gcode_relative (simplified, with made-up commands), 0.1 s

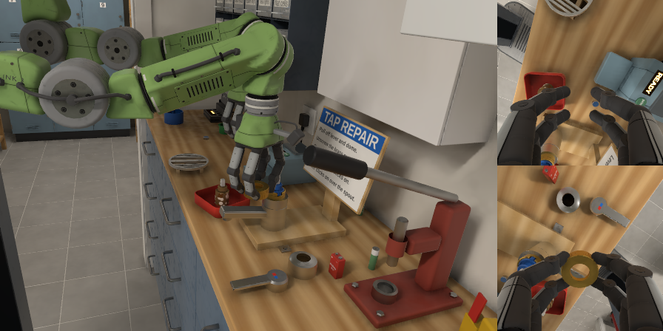R 521 -172 153, 1 0 -100, -75 -67 0, 27, tips 20 -20 145, 18 22 145, -18 20 145, -18 -21 145. L 541 121 163, 0 0 -100, 84 54 0, 27, tips 18 21 147, 18 -21 147, -18 -22 147, -18 22 147. Base. Camera 379 -820 477, 17 90 -39, 98 -16 6

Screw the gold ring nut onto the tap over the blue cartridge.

T1 G91 G1 X8.7 Y11.7 Z9.5 A0.0 B0.0 C3.7 S11.9
T1 M100 (middle) 0.0 0.9 0.0
T2 G91 G1 X0.0 Y0.0 Z0.0 A0.0 B0.0 C0.0 S27.3
